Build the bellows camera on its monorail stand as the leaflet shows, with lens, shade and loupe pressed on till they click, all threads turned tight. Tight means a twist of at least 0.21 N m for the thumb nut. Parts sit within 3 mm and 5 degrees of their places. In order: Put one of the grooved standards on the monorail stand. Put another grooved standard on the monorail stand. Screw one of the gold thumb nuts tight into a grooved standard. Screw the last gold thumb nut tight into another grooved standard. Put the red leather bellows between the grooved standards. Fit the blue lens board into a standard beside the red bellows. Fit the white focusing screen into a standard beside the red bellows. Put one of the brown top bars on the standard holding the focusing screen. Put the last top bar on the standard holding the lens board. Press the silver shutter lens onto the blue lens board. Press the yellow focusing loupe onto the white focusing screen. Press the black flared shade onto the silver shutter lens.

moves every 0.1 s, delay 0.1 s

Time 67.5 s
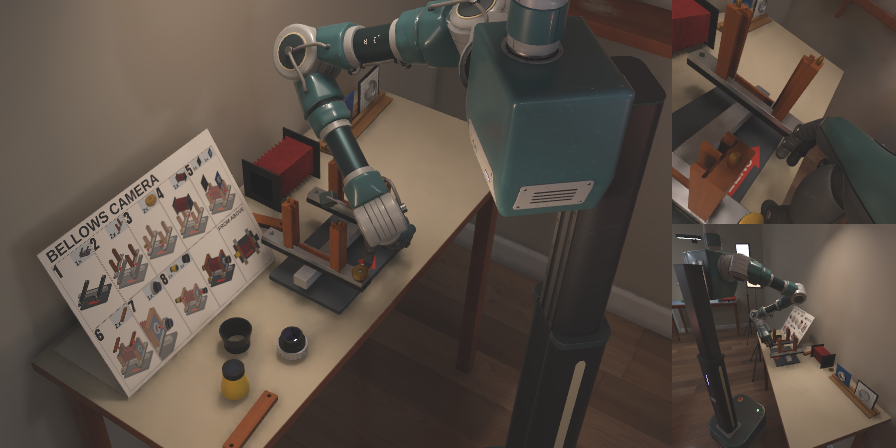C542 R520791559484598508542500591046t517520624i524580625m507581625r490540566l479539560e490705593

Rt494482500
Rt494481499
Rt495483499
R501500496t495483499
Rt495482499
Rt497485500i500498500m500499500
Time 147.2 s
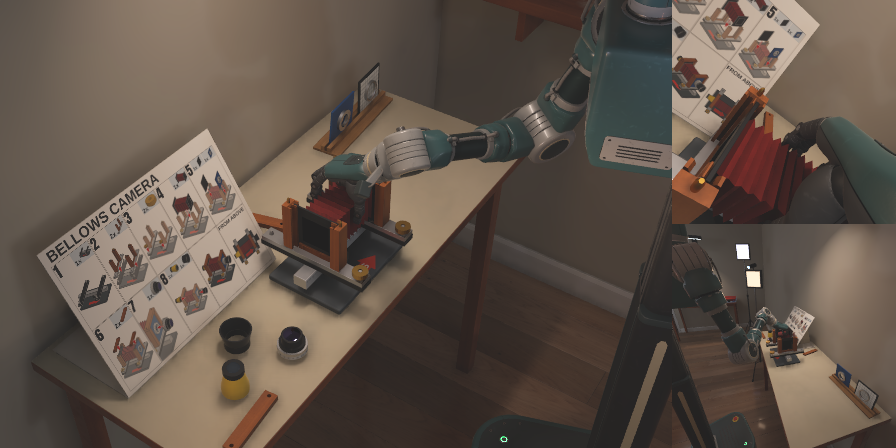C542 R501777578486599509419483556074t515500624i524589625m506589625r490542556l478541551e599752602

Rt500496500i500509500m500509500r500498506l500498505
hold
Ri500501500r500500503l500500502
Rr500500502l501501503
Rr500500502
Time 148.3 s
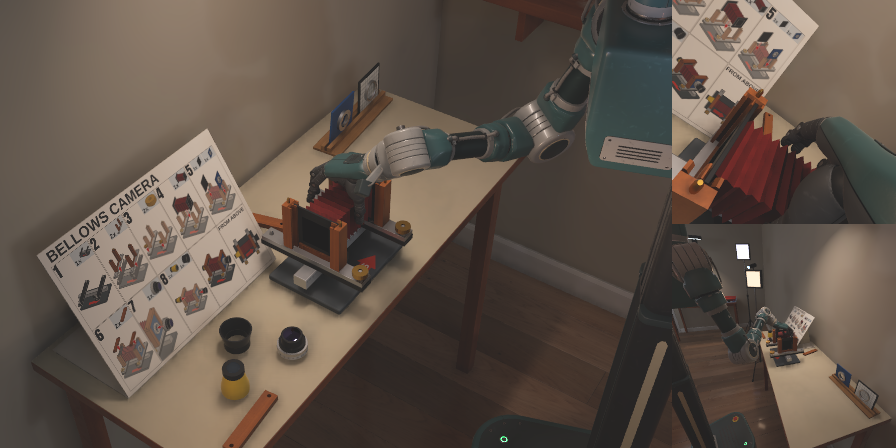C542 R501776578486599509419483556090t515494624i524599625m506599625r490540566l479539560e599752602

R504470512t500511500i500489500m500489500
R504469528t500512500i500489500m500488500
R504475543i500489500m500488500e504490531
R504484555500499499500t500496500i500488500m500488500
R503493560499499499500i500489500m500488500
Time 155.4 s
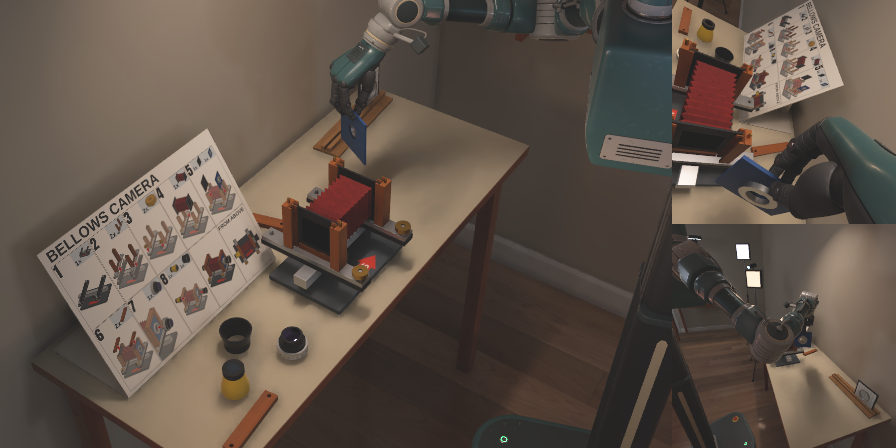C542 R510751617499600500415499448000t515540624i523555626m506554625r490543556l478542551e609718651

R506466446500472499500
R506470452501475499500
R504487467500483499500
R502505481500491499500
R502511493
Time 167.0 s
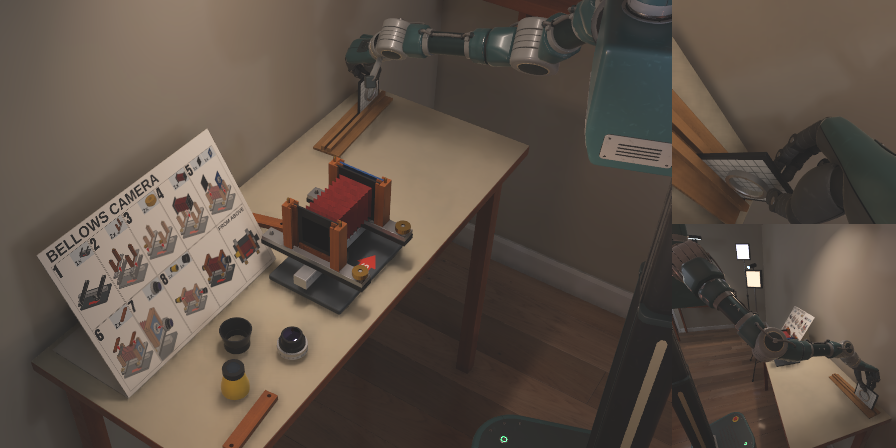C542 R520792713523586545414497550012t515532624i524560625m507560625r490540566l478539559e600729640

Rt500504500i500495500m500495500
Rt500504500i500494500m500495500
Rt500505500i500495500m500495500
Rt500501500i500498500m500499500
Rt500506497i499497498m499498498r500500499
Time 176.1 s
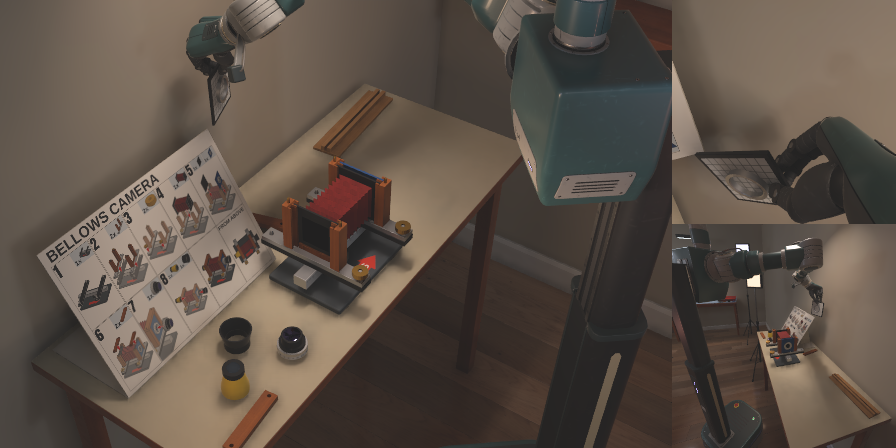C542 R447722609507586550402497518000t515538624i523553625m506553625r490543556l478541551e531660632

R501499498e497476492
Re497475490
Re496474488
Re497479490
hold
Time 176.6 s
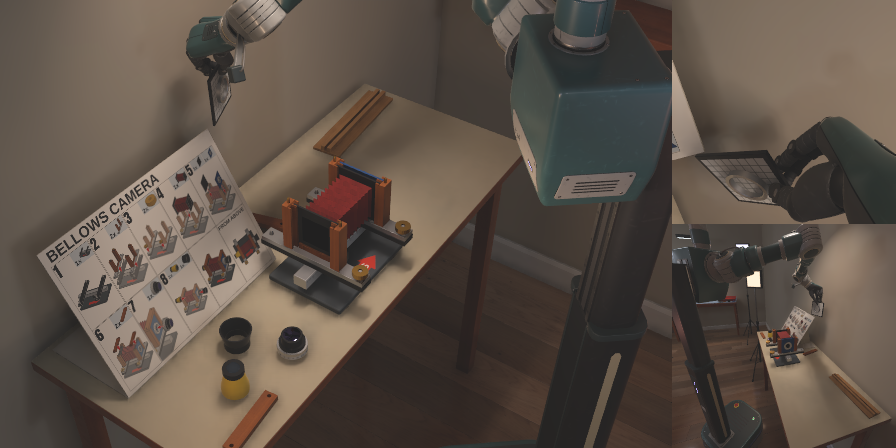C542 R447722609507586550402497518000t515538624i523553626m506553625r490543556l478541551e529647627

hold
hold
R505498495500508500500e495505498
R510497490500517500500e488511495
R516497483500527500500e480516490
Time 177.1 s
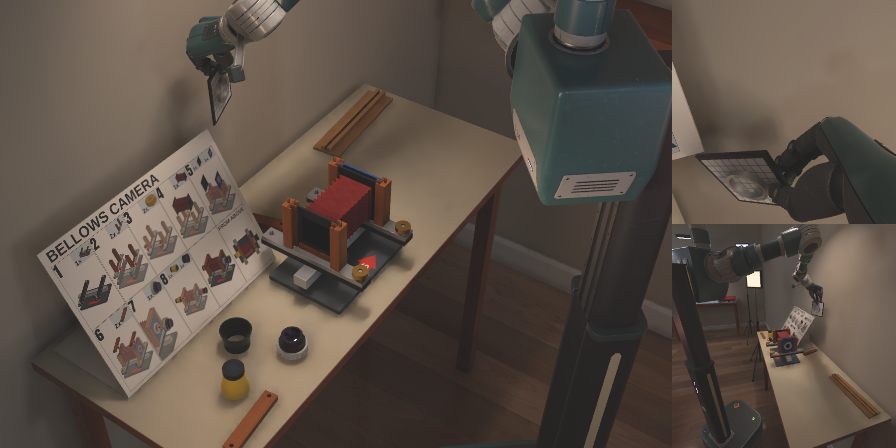C542 R447721609509586550402497521000t515538624i523553626m506553625r490543556l478541551e528645625

R521497478500533500500e476518486
R527500473500536499500e473513479
R531502470500538499500t500513495
R534504467500538499500
R537505464500538499500
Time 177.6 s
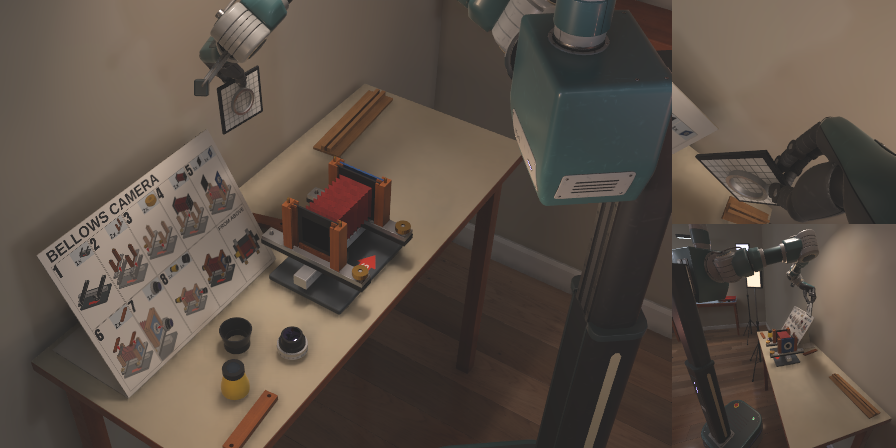C542 R457721599531586540423498564000t515538624i523553626m506553625r490543556l478541551e517651618

R539508462500537499500e481504477
R540511461500538499500e483494474
R539513462500538500500e486494477
R536514464500538500500e489503484
R531517469500538499500e492512492
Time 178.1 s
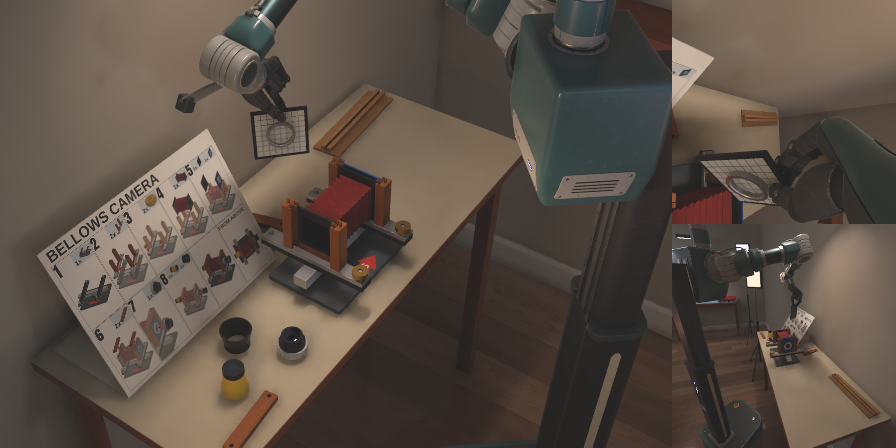C542 R478726579549586509484498599000t515538624i523553626m506553625r490543556l478541551e508651606

R525519473499539499500
R519524477499538500500
R514527480499536500500
R509528487500525500500
R505524493500514500500
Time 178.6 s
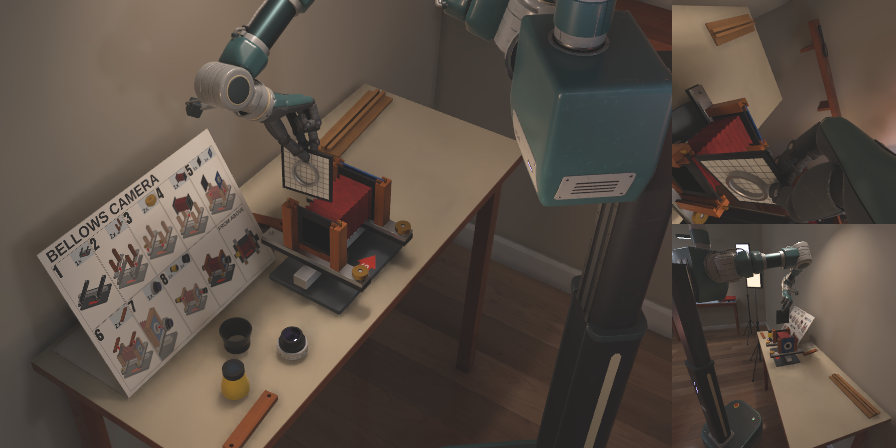C542 R488736566547586481541499591000t515538624i523553626m506553625r490543556l478541551e506659606

R502514497
R502505498
hold
hold
hold
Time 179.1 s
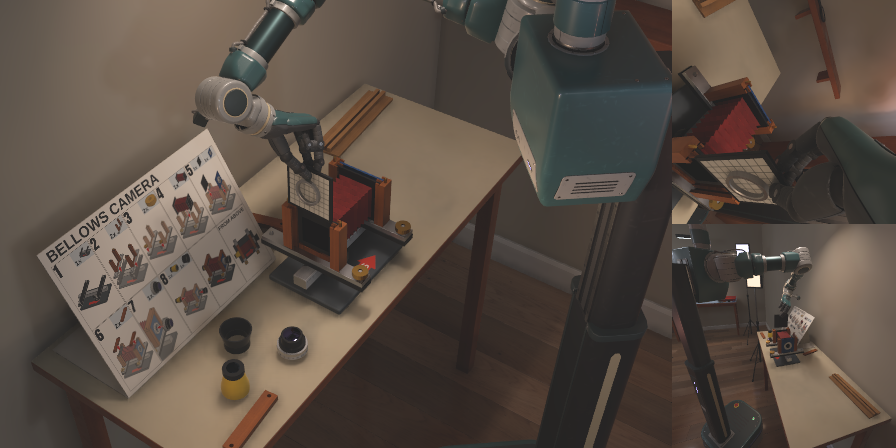C542 R490744563543586472557499582000t515538624i523553626m506553625r490543556l478541551e505663606

hold
R500500499501499500500
R500500498502498499500
R501500498503497499500
R501500498503497499500
hold
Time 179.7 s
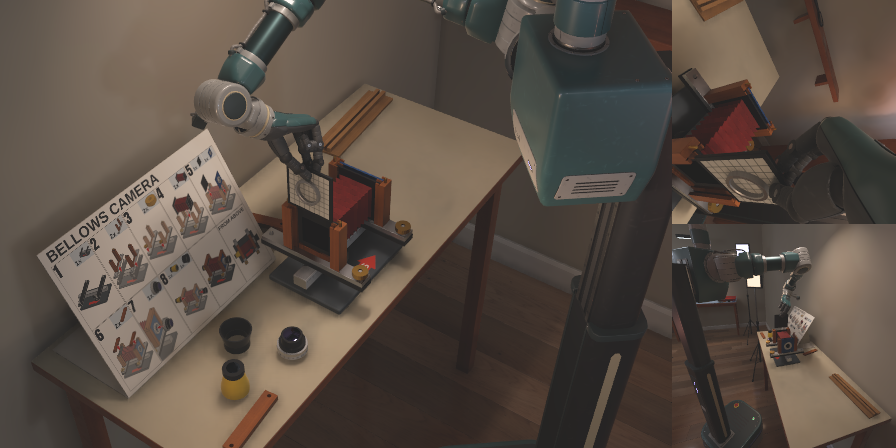C542 R489744563544586475555496584000t515538624i523553626m506553625r490543556l478541551e504663604

hold
hold
hold
hold
R502500499
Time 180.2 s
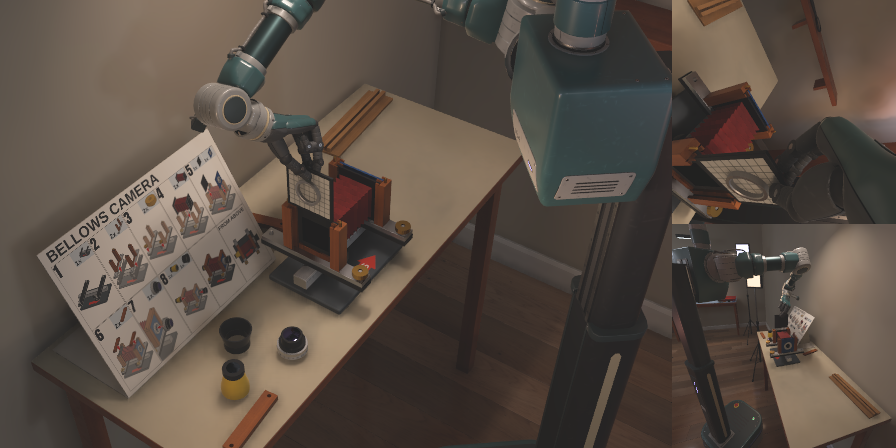C542 R489744563545586477553495585000t515538624i523553626m506553625r490543556l478541551e504663603

hold
hold
hold
R501500499
R501503499
R502505499
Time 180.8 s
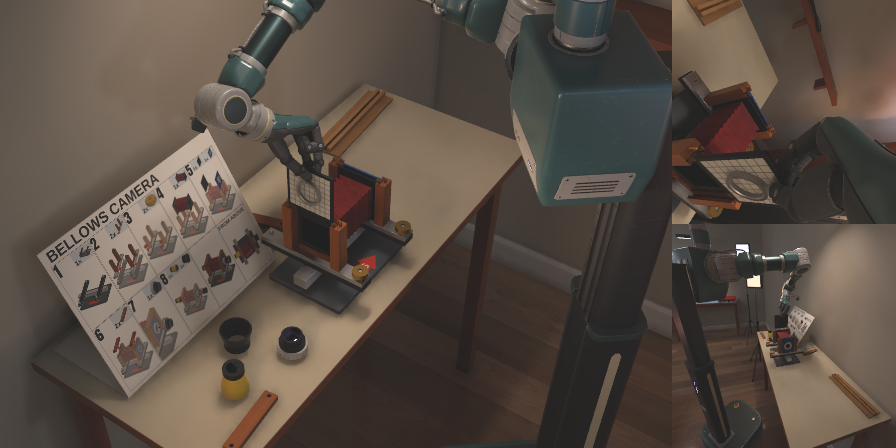C542 R490745563545586477553495585000t515538624i523553626m506553625r490543556l478541551e504664603

R502506499501500500500
R501505499
R501505499
R501505499i499492497m500495498
hold
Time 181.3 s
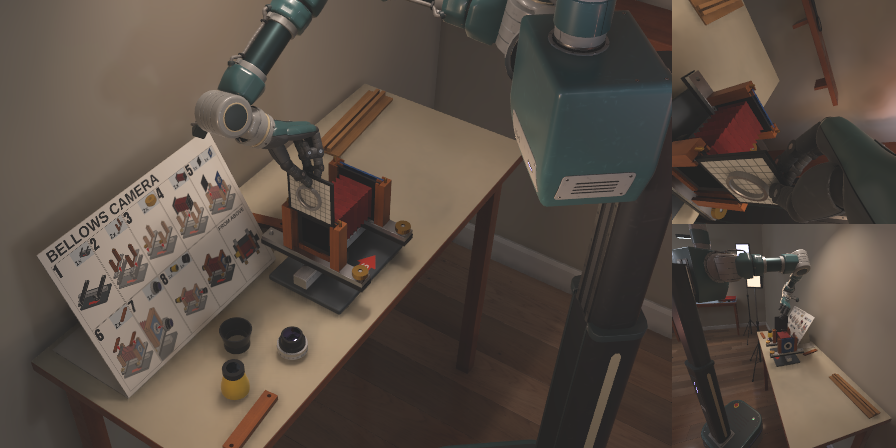C542 R490748563545586478553494584000t515538624i523553626m506553625r490543556l478541551e503665602

hold
hold
R502506499
R501514499
R501521499e495510492
R500522499
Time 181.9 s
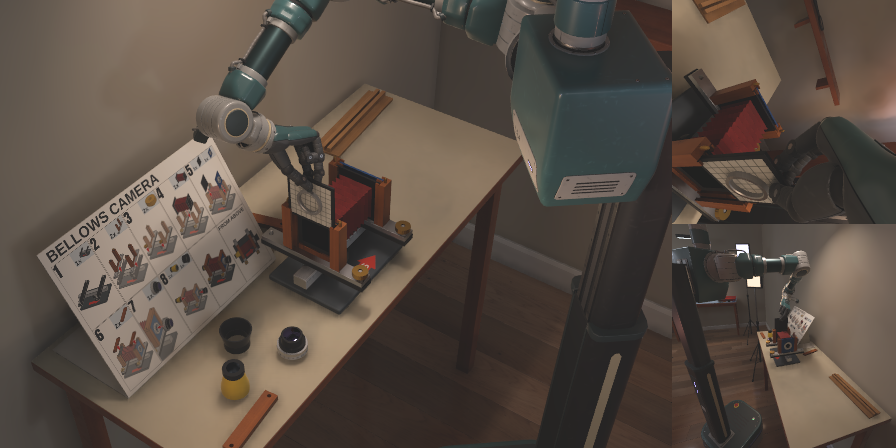C542 R490751563545586478553494584000t515538624i524553626m507553625r490543556l478541551e503667602

R501523499
R501523500
R502522500500499501500
R501518499
R501511499
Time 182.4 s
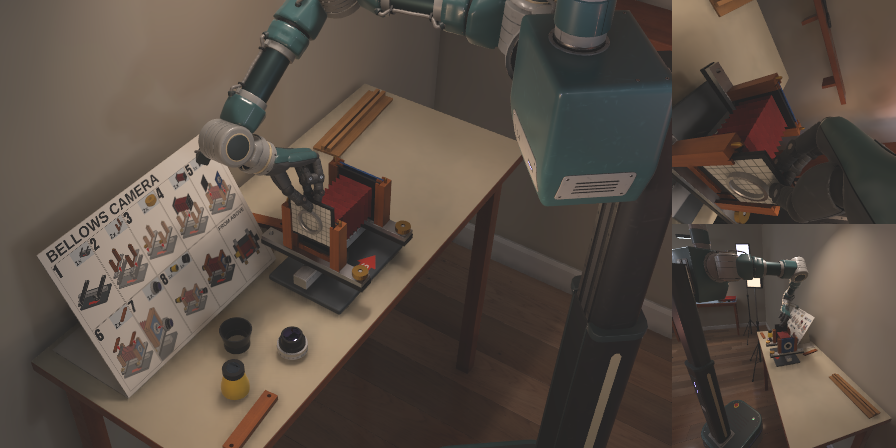C542 R490762563545586478553494584000t515538624i524553626m507553625r490543556l478541551e501674599

hold
hold
hold
R501499501502499498500t500506498i499496498m500498499
R501498502505497497500t500501500i500499500m500499500
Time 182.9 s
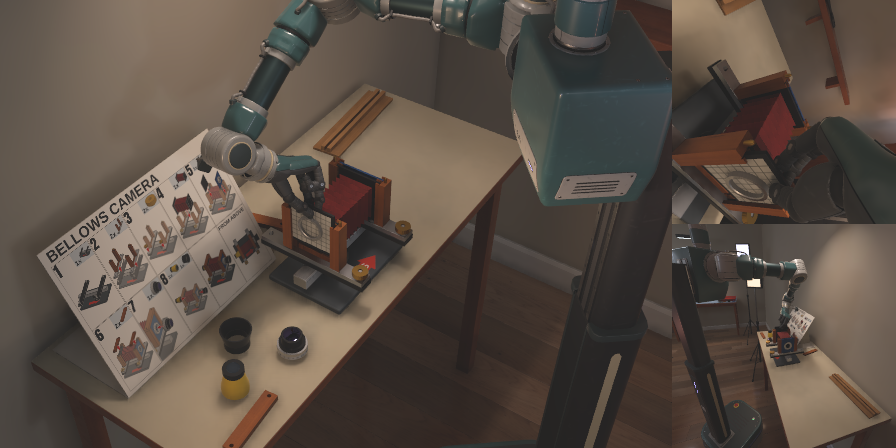C542 R490766563545587478553494585000t515538624i524553626m507553625r490543556l478541551e501675598

R502498502506496496500t500499500i500501500m500501500
R503498503506496497500t500499500i500502500m500502500
R503499503506497497500t500500499i500503500m500503500
R503501502505497497500t501500499i500504500m500504500
R503506502503498497500t501496499i500511500m500510500r500498503l500499503
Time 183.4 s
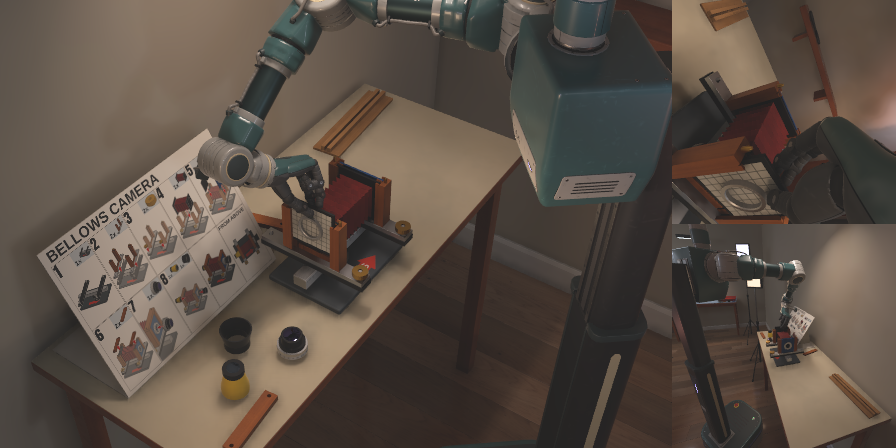C542 R490765564551585489547483587009t514531625i524555626m507556625r490543556l478541551e499676594

R503511502t502494499i500510500m500510500r500499503
R502513501501499500500r500498506l501498506
R501512499t501497499r500500504l501499504
R499507495r500500502l500500502
R498502493t500501500r500500502l500500502
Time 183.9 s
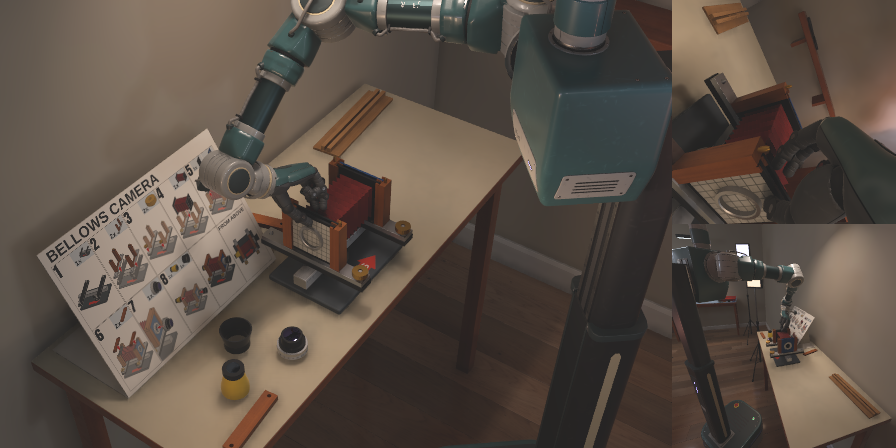C542 R491770566553585492545481587026t515524624i524565625m507566625r490541562l478539556e498680591

Rt500503501r500500502
Rt500504501
Ri499496499r500500502l501500502
hold
Ri500495499
R501496497i500495499r500499501
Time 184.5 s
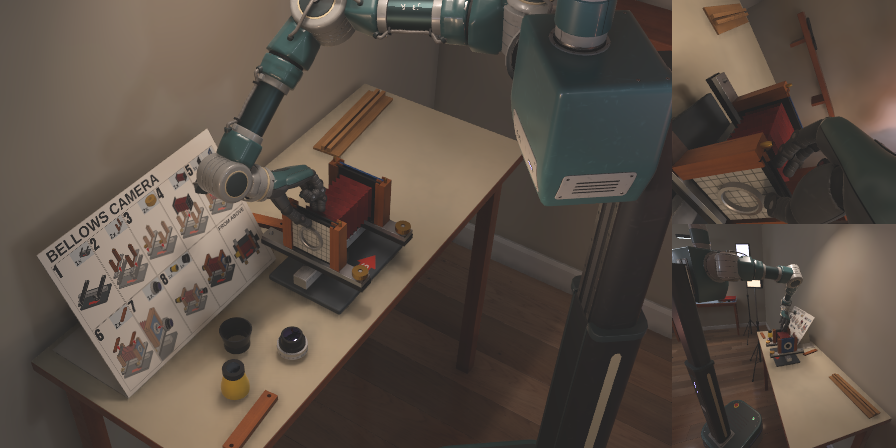C542 R490770564553585492545480587024t516528625i523568626m507566625r490541565l479539559e497681589

R501488497i500495499
R496480492499495502500t499494500i500504500m500506500e498485498
R488478483499487505500t499492500i500510501m500508500e494480485
R483484468497478508500
R484494454495471510500i500505500
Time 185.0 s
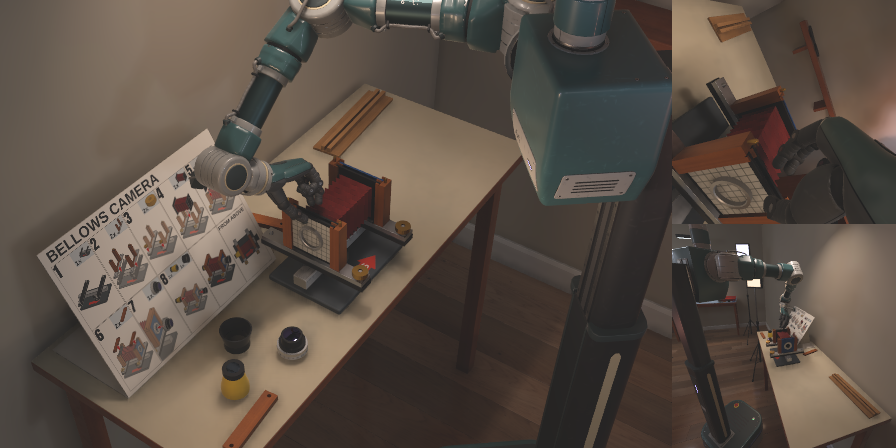C542 R487764562551586495539482591032t515523625i523569625m507571625r490540566l479539560e497676587

R487502445492468510500
R489504441491467510500
R492503440490467510500
R493502439490468510500
R494503439489468509500
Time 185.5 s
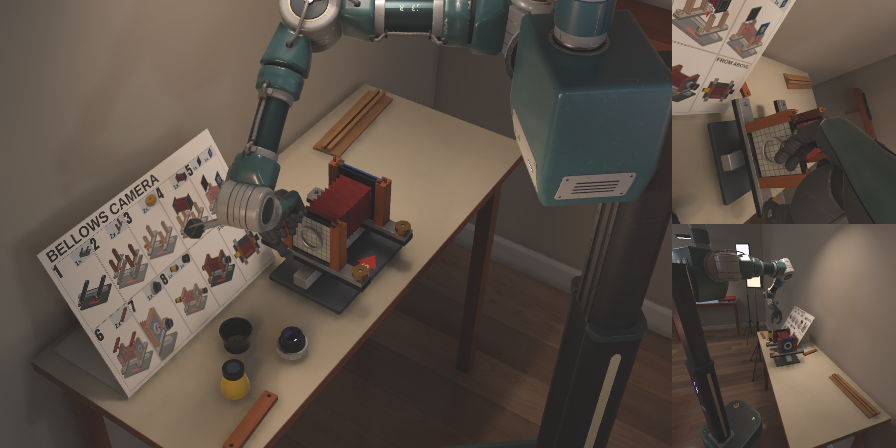C542 R480764536535594507488497599039t514520625i523574625m507574625r490540566l479539560e493672569

R494505438489468509500
R493509439489468509500
R492515440490469508500
R490524444491472508500e505550490
R488533450491475507500e506557493
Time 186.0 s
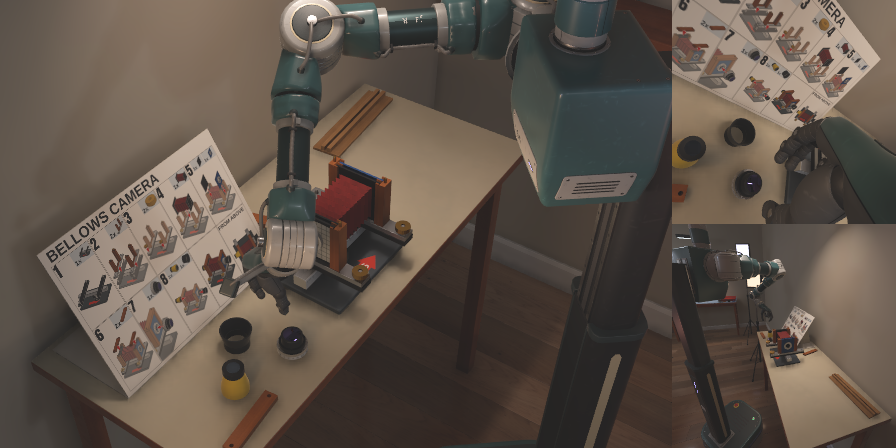C542 R475768505517598504437508577039t514520625i523574625m507574625r490540566l479539560e493673553

R486543462492480506500e509552489
R484548468494484505500e514549485
R486554477496490504500e521562490
R487556486498495502500e526563490
R490549494499498502500e526551489
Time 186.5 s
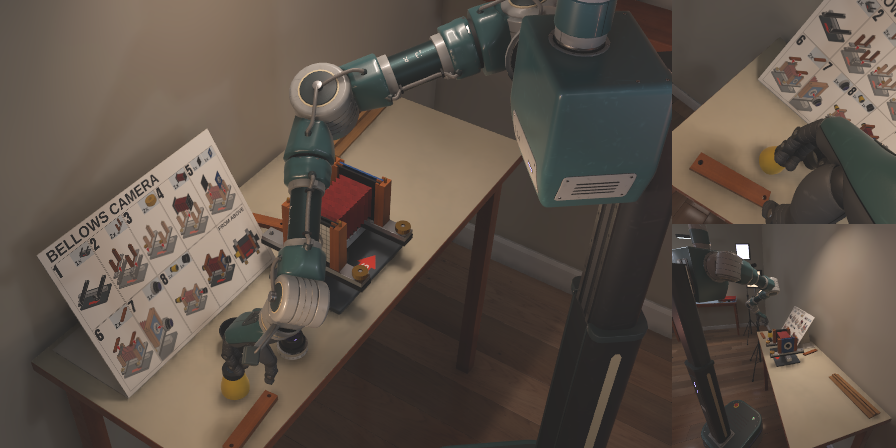C542 R468789485509600496414509551039t515520625i523574625m507574625r490540566l479539560e499701547

R492537499e522536490
R496522501e514522494
R498510503
hold
R500500501500500500500
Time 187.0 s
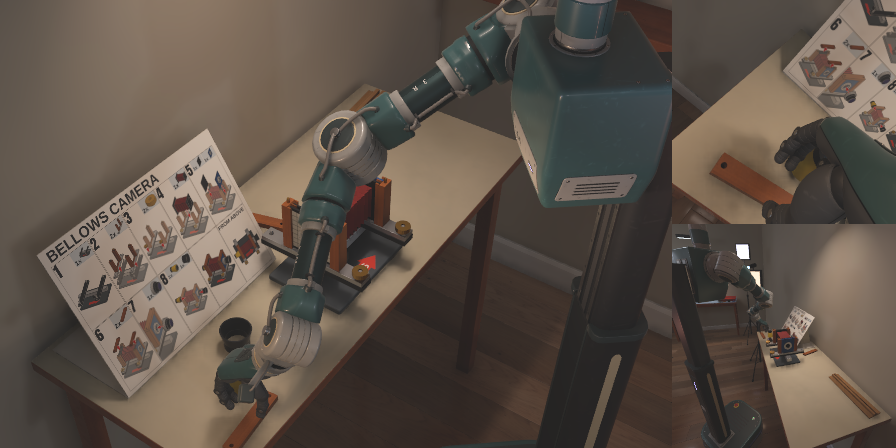C542 R464804482508600496413509549039t515520625i523574625m507574625r490540566l479539560e508717543

R501500501
hold
R502501500
R503506499e506508497
R505512499t500501500i500498500m500498500e511514496
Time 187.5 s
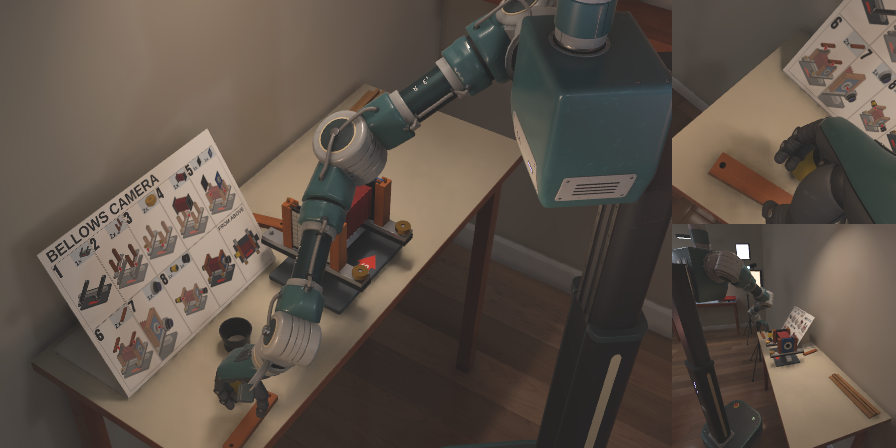C542 R464805483508600496413509549039t515520625i523574625m507574625r490540566l479539560e508717543

R505515499e514517495
R504515499e514516494
R503515500e512514494
R502513500e510510494
R502507500e506506495
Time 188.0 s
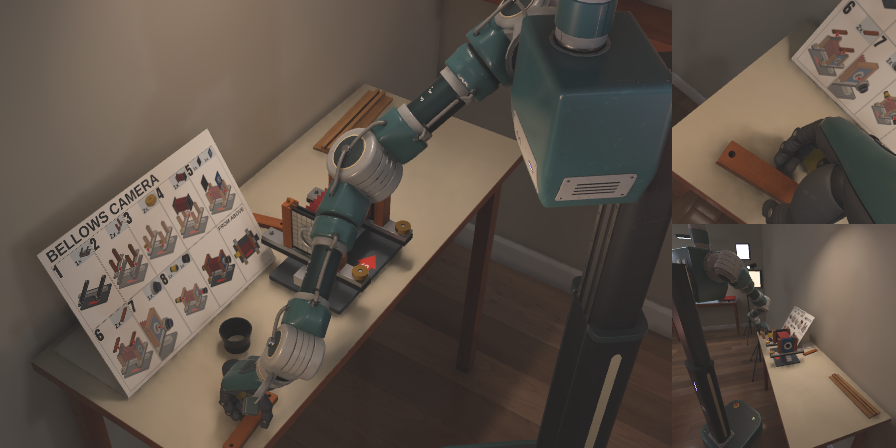C542 R465812482508600496413509549036t515521625i523572625m507572625r490540566l479539560e513724541

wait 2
Rm499501500
hold
Rt501503499m500499500
R502501500t501508499i500498500m500496500r500500499l500500499
R502500500t501512498i500496500m500494499r500500497l500500497e502503500
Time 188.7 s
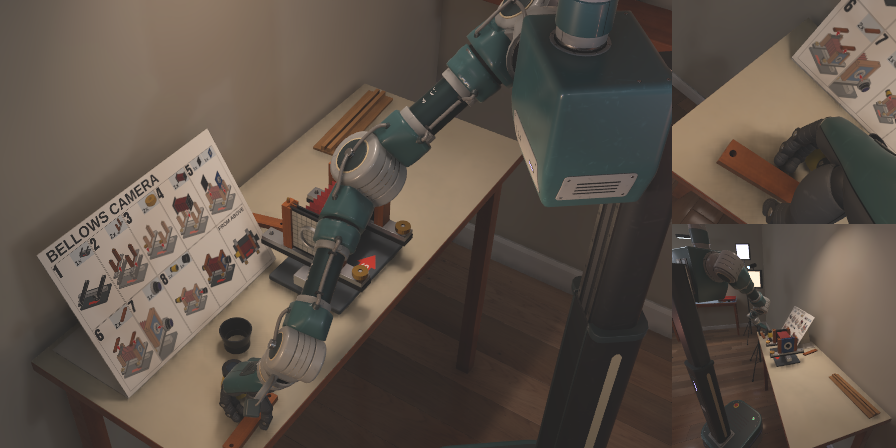C542 R465813482507600496413508549034t515523624i523571625m506572625r490540566l479539560e515725541

Rt501513497i500493499m500494498l501500497e502504500
R502500499t501511497i500493498m500494498r500500497
Rt500509498i500493499m500493498r500500497l501501498
Ri499494499l501500498
Rr500500497l500500498
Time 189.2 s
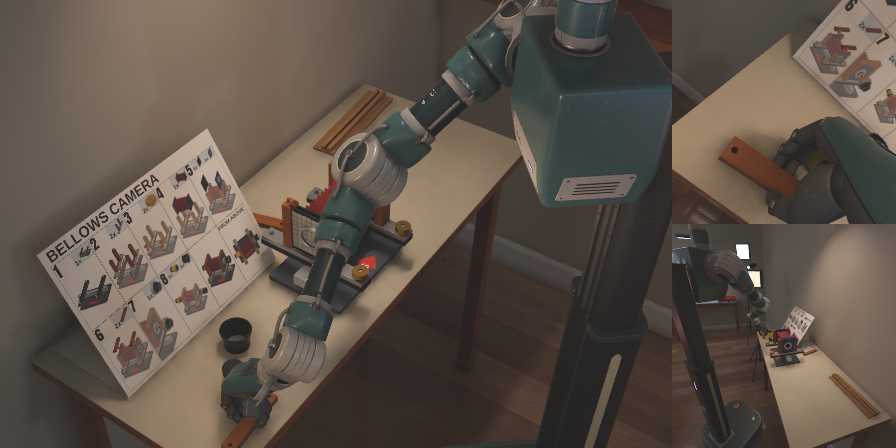C542 R465813482507600496413509549022t516530623i524567625m506567624r490540561l479540556e515726541

R501500500t501511497l500500498
Rr500501497l500500498
hold
Rr500501498l500501498
hold
hold
R501500501r500501499l500501499
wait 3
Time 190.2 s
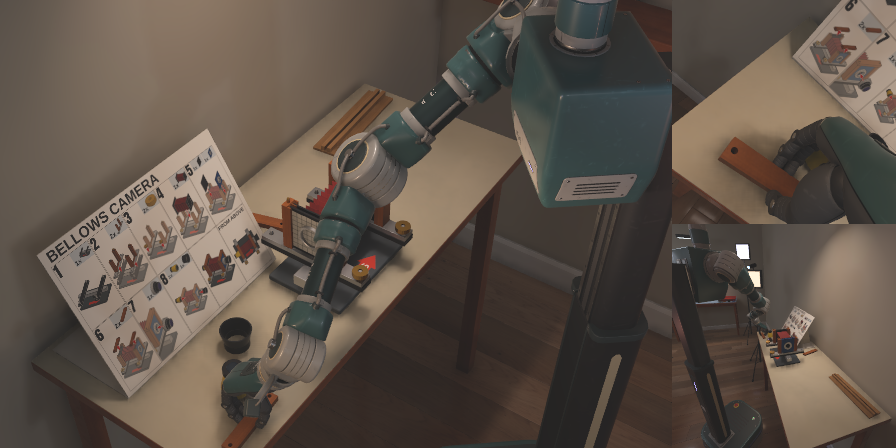C542 R465813482507600496413509549022t516530623i523567625m506567624r490542556l478541551e515726541

R501491500
R501481501500498500500
R500467503500493500500
R501458506500487500500e486492534
R500447509500478500500
R501444514500470499500
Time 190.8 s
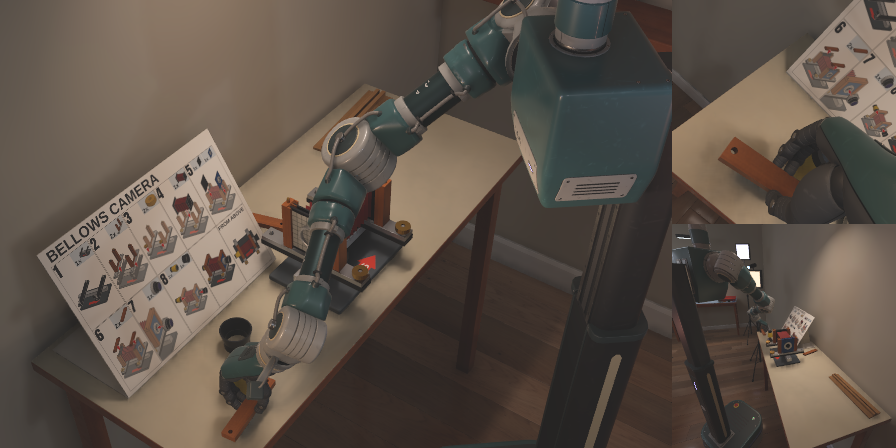C542 R465802484508600496409508541022t516530623i523567625m506567624r490542556l478542551e511724550

R502442522500465500500
R506446529500465500500e485465564
R510455539500468500500e493464568
R514465548500472499500
R518475556500477499500
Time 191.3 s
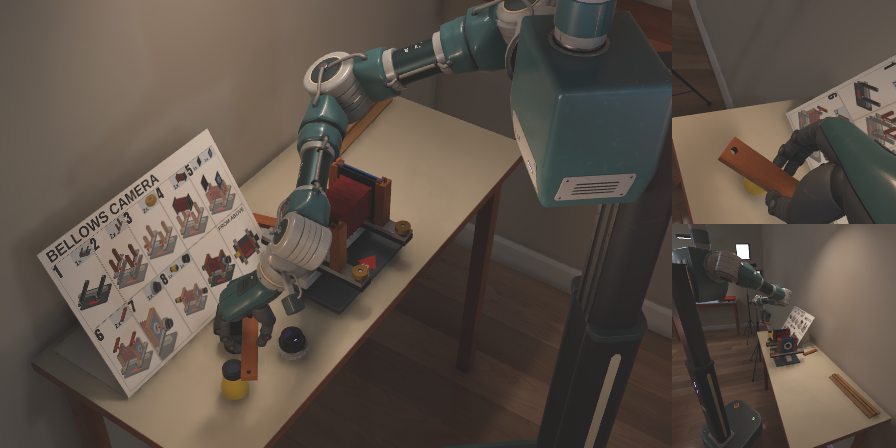C542 R466777494508600501401508493022t516530623i523567625m506567624r490542556l478542551e503709580

R520482559500481499500
R521489560500484499500e529476564
R521492559500485499500e534474561
R521493559500485499500e539473557
R522492559500485499500e545474553
